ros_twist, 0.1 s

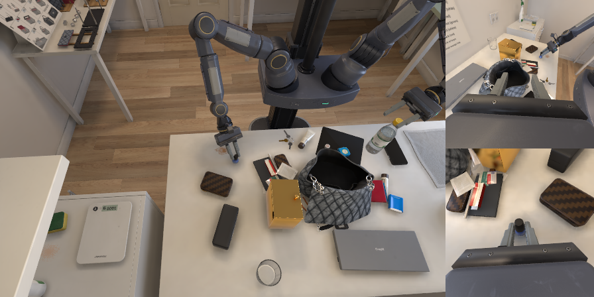R 417 -393 797, 59 29 -75, 42 -91 -2, 21. L 447 157 1062, 31 -86 -42, -94 -34 1, 50. Base. Camera 962 -458 1746, -52 1 -85, 4 100 -1

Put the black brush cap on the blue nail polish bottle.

right_twist: {linear: {x: -0.005, y: -0.003, z: -0.015}, angular: {x: 0.12, y: -0.23, z: 0.00}}
right_gripper: {position: 0.000}
left_twist: {linear: {x: 0.000, y: 0.000, z: 0.000}, angular: {x: 0.00, y: 0.00, z: 0.00}}
left_gripper: {position: 0.050}
cmd_vel: {linear: {x: 0.000, y: 0.000}, angular: {z: 0.00}}
